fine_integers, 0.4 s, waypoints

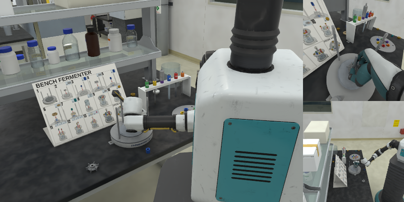R 373 -583 69, 45 -19 -87, -39 -92 0, 4, tips 18 32 107, 18 59 108, 6 44 66, -10 42 59, -22 41 54. Base. Camera 65 394 710, 18 -87 -46, -98 -18 -4
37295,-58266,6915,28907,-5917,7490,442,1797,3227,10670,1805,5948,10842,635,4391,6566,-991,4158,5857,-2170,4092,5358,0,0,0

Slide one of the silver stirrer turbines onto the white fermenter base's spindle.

37317,-58269,5411,28892,-5753,7461,0,1778,3417,10496,1873,5519,10627,636,4392,6580,-1001,4156,5844,-2134,4093,5378,13,9,2
